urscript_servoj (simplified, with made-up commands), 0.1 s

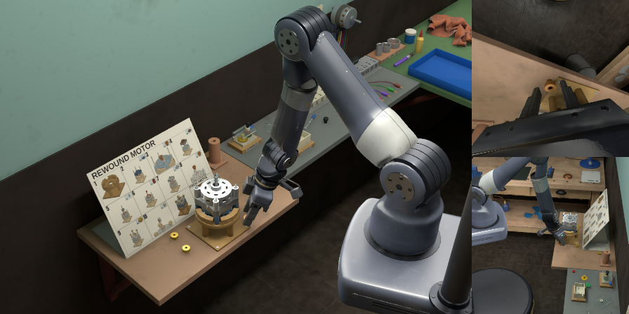R joints 23 60 107 102 13 -141, 453 -108 27, 33 11 -94, -30 95 0, 40. Torso joints 496. Base. Camera 54 1064 1189, 27 -74 -62, -94 -34 -1
servoj([0.3946, 1.0404, 1.8748, 1.7768, 0.2355, -2.4537])
rq_move(161)
set_torso([0.496])
set_base([0.000, 0.000, 0.0000])

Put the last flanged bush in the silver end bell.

servoj([0.3932, 1.0393, 1.8738, 1.7556, 0.2362, -2.4393])
rq_move(231)
set_base([0.000, 0.000, -0.0005])
